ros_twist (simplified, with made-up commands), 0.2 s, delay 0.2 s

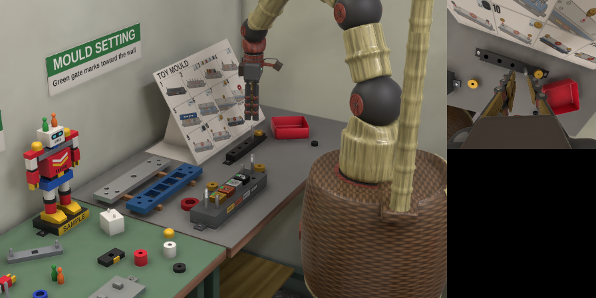R 395 -536 126, 0 1 -100, -2 -100 -1, 27. Base. Camera 150 1698 1017, 14 -90 -42, -99 -15 0

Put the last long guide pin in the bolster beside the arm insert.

twist: {linear: {x: -0.004, y: 0.000, z: -0.022}, angular: {x: 0.00, y: 0.00, z: 0.00}}
gripper: {position: 0.027}
cmd_vel: {linear: {x: 0.000, y: 0.000}, angular: {z: 0.00}}
